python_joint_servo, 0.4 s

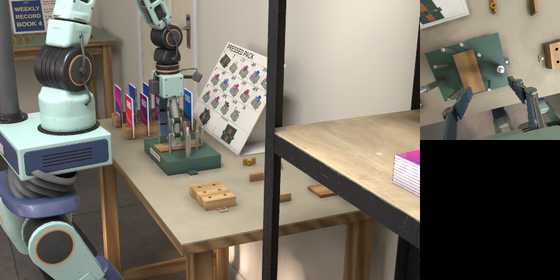R joints -26 16 -13 138 7 26 14, 337 72 94, 1 -1 -100, -13 -99 1, 95. Torso joints 361. Camera -421 -1491 662, 47 82 -32, 87 -49 0
arm.servo_j([-0.451, 0.278, -0.230, 2.416, 0.125, 0.451, 0.244])
arm.gripper.move(0.095)
torso.move(0.361)

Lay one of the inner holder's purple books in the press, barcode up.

arm.servo_j([-0.486, 0.178, -0.258, 2.397, 0.068, 0.562, 0.303])
